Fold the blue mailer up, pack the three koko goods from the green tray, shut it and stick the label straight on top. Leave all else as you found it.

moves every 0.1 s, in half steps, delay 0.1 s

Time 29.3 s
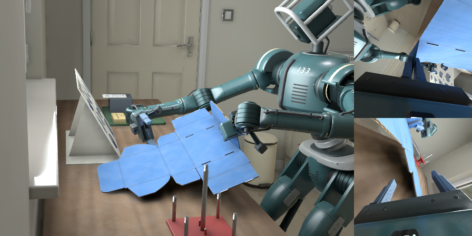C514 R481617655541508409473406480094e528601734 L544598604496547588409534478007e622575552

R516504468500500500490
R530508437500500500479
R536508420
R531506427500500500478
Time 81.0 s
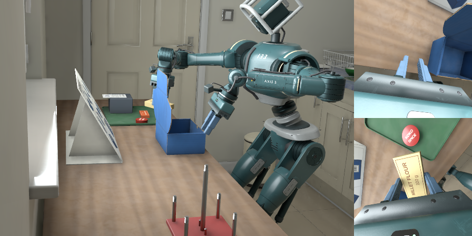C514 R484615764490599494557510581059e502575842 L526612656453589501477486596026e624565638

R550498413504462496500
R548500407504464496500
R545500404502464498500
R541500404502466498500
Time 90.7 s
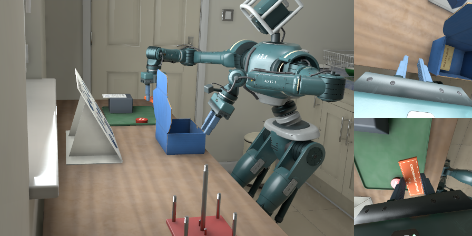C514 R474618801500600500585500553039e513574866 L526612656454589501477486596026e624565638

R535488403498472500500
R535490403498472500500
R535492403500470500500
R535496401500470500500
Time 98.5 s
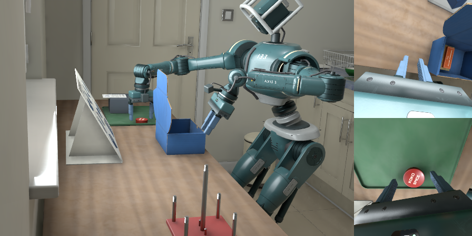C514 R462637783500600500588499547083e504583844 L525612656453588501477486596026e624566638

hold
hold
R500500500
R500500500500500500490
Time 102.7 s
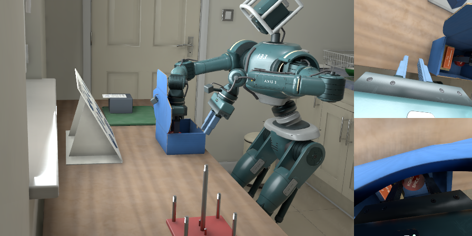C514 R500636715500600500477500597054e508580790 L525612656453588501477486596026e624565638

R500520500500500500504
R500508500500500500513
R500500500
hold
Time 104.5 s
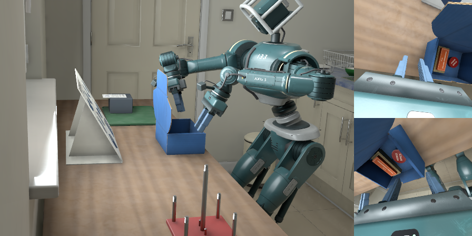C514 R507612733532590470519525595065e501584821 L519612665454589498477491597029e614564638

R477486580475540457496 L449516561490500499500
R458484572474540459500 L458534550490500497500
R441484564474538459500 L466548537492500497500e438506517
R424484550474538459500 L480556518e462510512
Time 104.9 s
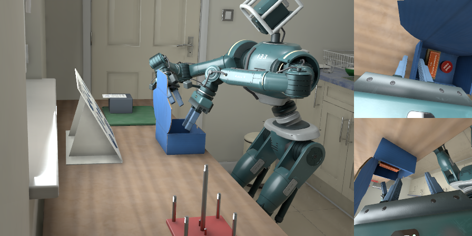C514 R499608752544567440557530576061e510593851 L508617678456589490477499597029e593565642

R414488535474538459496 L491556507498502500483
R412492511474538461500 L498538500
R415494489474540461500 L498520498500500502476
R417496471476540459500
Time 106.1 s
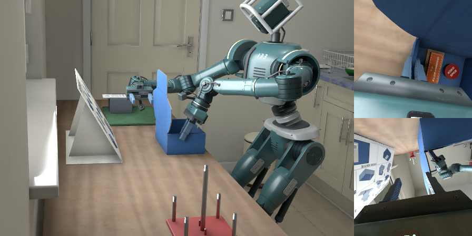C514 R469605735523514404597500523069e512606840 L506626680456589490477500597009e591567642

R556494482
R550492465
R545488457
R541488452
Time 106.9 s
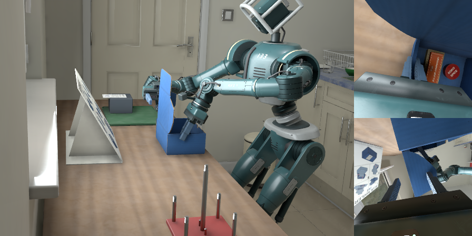C514 R485601721522514404597500523069e512607836 L506626679456589490477500597009e591567642

R494500479500500500473
R495500489
R497500492500502500475
R497500492
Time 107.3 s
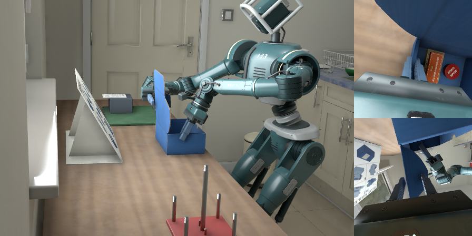C514 R485601717523514404597500523038e511607833 L506626679456589489477500597009e591567642

R499502492500500500490
R499502492500500500490
R499502494500500500490
R498500496500502500494
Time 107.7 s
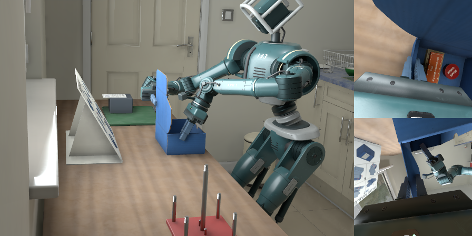C514 R484601716523514404597500523013e511607832 L506626679456589489477500597009e591567642

R500500498500500500495
hold
hold
R496500496500504500500
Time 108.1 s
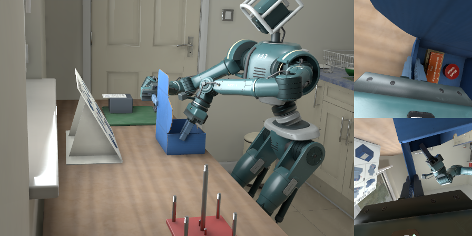C514 R484601716524514404597500524007e511607831 L506626679456589489477500597009e591567642

hold
hold
L500504500500500500517
L500500500502500498500
L500488500516500498500
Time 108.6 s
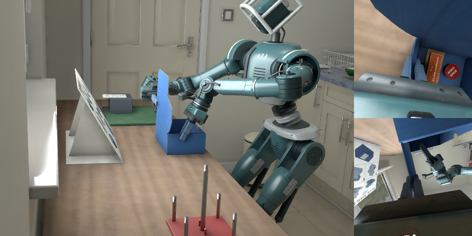C514 R484601715524514404597500524007e511607831 L506627679456589490477500597014e591567642

L500466498531498495500
R500500502 L504444484539498494494
L507432469539498494484
L508434445539498496500
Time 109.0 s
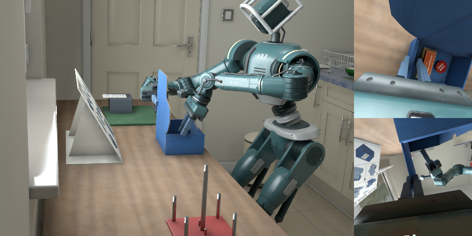C514 R484601715523514404597500523006e511607831 L506619677459591509476480595017e596566641

L506444426539498494488
L501454422539498494500
L489460432539500494500
L466464442539500494500
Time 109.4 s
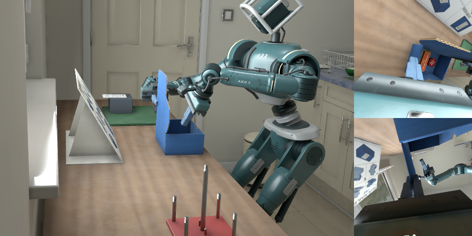C514 R484601715523514404597500523006e511607831 L506606661463586536473453584000e602566639

L441468453537498494500
L430476478537498494500
L433482505537498494500
L451490543531498495500e441504526
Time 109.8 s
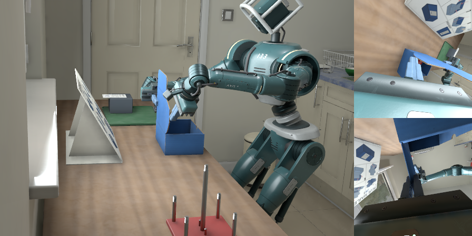C514 R484601715523514404597500523006e511607831 L495601656466576555471436571000e589567643

L472496571522498498500
L512504560516502502500
L547514529512504503500
L562516523508500503500
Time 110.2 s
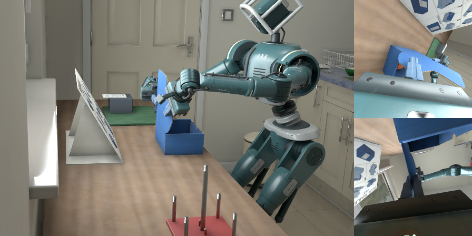C514 R484601716523514404597500523006e511607831 L493600667467567567471425560000e583569646

R500500498500502504500 L560512537504494502500
R504500500497502510500 L548506556502492500500
R510502503496504518500 L539506563500490500500
R513502505493506525500 L530510556500490500500e541494490
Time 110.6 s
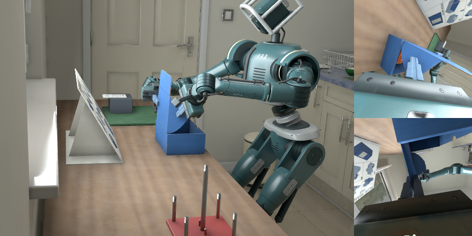C514 R486601716524514404597507525007e512608832 L505603677462564567469424556000e600572640

R517504506492506533500 L525512543500490500500
R520506504492504537500 L523516529500490498500
R522510502492502537500 L522518519500492498500
R522512502492502535500 L519518508502494500500
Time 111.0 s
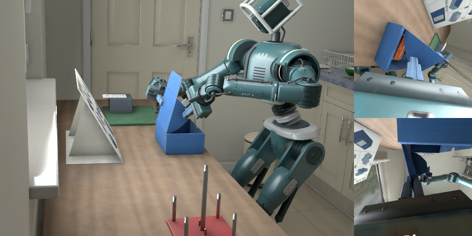C514 R490602717519513403592532522007e514610836 L510606683458565563464424554000e607571638

R524514503492502537500 L520520504502494500500
R524516505492502537500 L518522502500494500500
R524516505492500537500 L516524502
R522518504492500537500 L514524500500496500500
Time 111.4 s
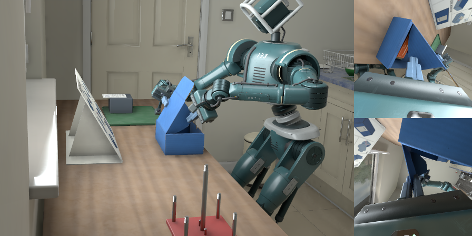C514 R494604718515512402583552519006e517613838 L513610684456565562462424552000e611572638

R522520502492498537500 L512524499498494500500
R522522502492498535500 L510524497496494498500
R520522502492498533500 L508524499496496496500
R514516502493500523500 L504516498
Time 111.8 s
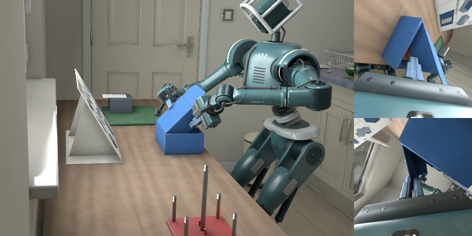C514 R498607719512510401567573516006e521617840 L516615684454566559460425552000e615573638

hold
R504506498500498502500
hold
hold
L515468477494500497500
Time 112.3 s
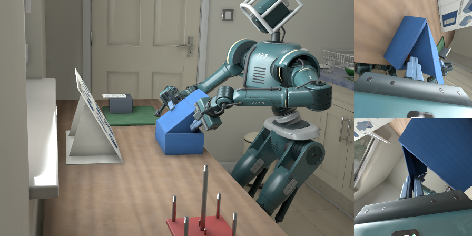C514 R499608719511509401561578514006e523619841 L516616684455567559459426553000e615573638

L527434459491500493500
L526408467489498491500
L515404494489500491500
L504404517489500491500
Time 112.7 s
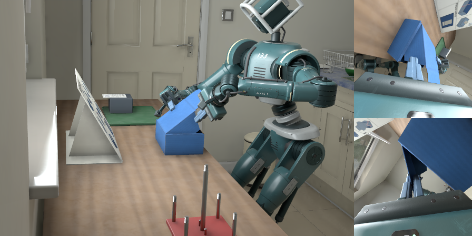C514 R499608719512509401561578514006e523619841 L520605678457571555456430556000e618569638

L498408534489500489500e459464504
L489432561489500489500e447464504
L485454585489500491500e435466509
L483476599489500491500e426468514
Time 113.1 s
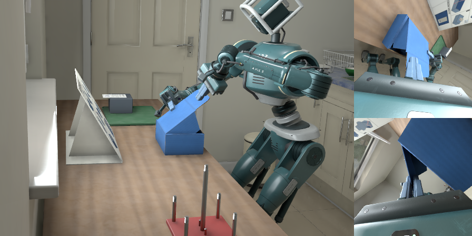C514 R499608719512509401561578514006e522619841 L520587685462579548451438562000e611563638

L485492601489500491500
L493514600489500491500
L502530595491500493500
L516542572500496500500
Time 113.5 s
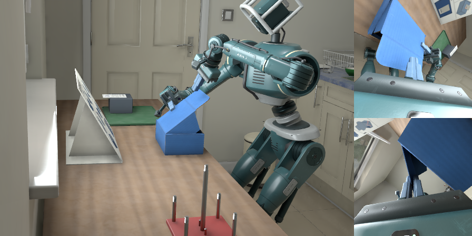C514 R499608719512509401561578514006e522619841 L517586708468586540447449567000e592556643

L529550551507494507500
R502504500500500500500 L528556535513492511500
R502504500498500502500 L522562535517492514500
R500502498498500502500 L507568531517492514500e523534490
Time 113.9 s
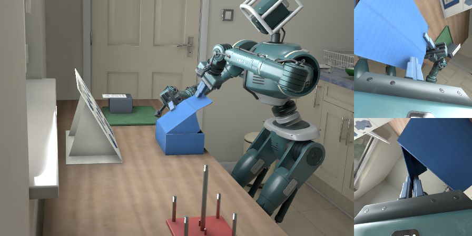C514 R499609719512509401560579515007e523620841 L522596718462582543446443562000e596562641

R500500496498502502500 L493572525517494512500e513538493
R502498496498502502500 L479572508513496509500e504534496
R504500496498502504500 L471572491511496507500
R506502497495502510500 L472560483508496505500
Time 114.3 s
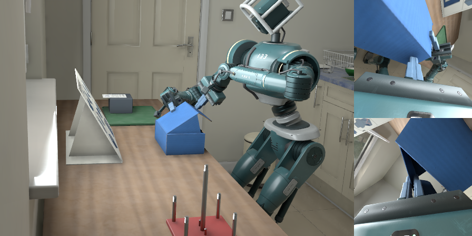C514 R499610719512509401556581515007e523620841 L521607722453574548449433554000e598567640

R510510497492502519500 L478546483504496502500
R516520500491500527500 L495526491
R516524502493498529500 L512506497
R514520502496498522500 L525472497489506495500
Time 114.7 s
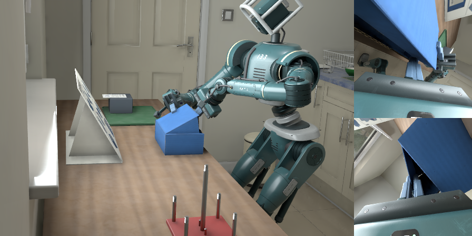C514 R500612719509506401542590510006e527624841 L519617720451571550449430550000e599572640

L527440491479512486500
L513428475474516479500
R502504500 L490436461472518477500
L461462453474518477500
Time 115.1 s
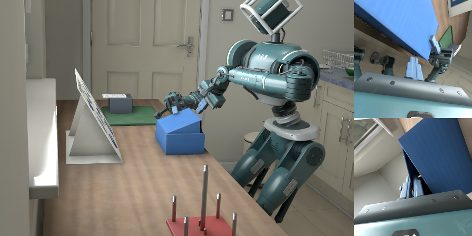C514 R502613719509506401536593508006e528625841 L523608718460581544448441561000e597565640

L442490459476518479500
L447518470482514484500e437488527
L464530484487508491500e458496520
L481524492e477500512
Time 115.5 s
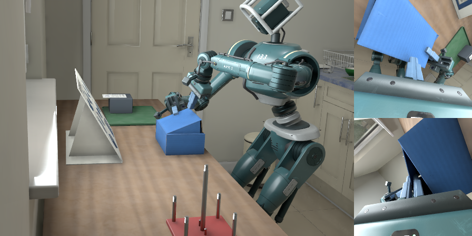C514 R502613719509506401536593508006e528624841 L512605710479592533449461577000e583560646

hold
L498502498500500500500
L500500500
hold
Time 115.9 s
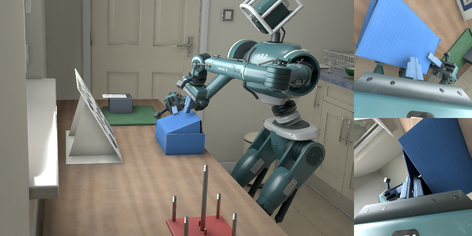C514 R502613719509506401536593508006e528624841 L511608709480593531449463578000e582561647

hold
hold
R502504500500498498511
hold
R500500502
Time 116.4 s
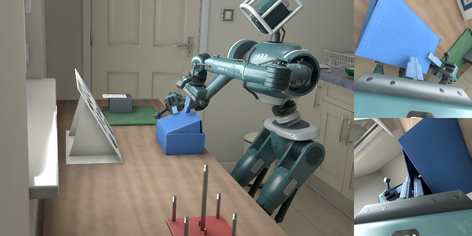C514 R502614719510506401536593509016e528624841 L511608709480593531449463578000e582560647

hold
R499502508
R498500518
R496500538
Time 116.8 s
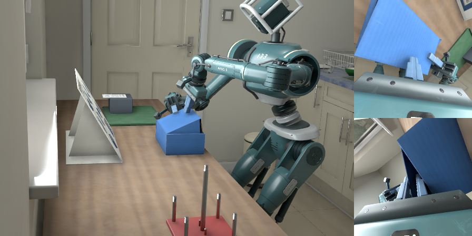C514 R502614720510505401536593509017e528624841 L511608709480593531449463578000e582560647

R494498558500500500503
R494498570
R494496576
R490490573502510496500 L502506500
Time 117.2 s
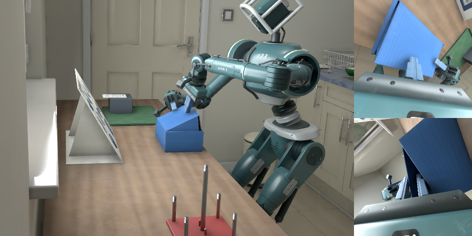C514 R501613730510505401536593509020e531624850 L511607709480593532449462578000e582560647

R484474571509528487500e502440593 L508516501
R483464565514542481500e480394606 L512524503
R482466554512538483500 L512528503
R484472540507530487503 L508518503
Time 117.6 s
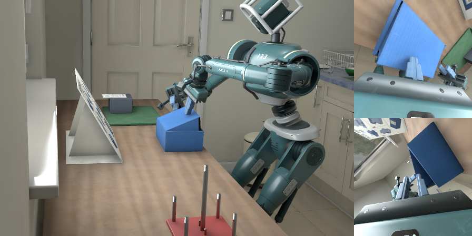C514 R498610745494512401545589508020e532611868 L512610709480593531449463578000e583562646

R484480532507526487500e511476527 L508516503
R485482531507526487500e525516511 L506516503
R465478540512538483500e528534499 L508522503
R442470550517550478500 L510528503
